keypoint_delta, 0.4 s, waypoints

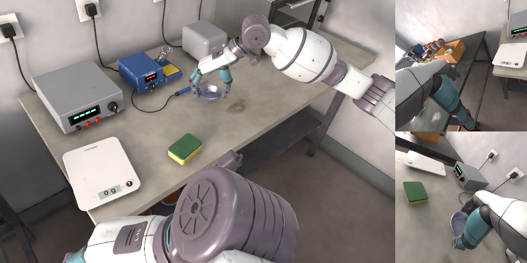R 73 627 793, 1 100 0, -100 1 9, 69, tips 21 12 153, 30 101 155, 6 100 155. L -70 460 153, 0 100 0, 100 0 -10, 119, tips 22 14 152, 30 -130 154, 6 -130 154. Camera 1476, 3 72 69, 100 -5 0

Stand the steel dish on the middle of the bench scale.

R372482395497500508506500493t500501500i500499500m500499500 L500500500
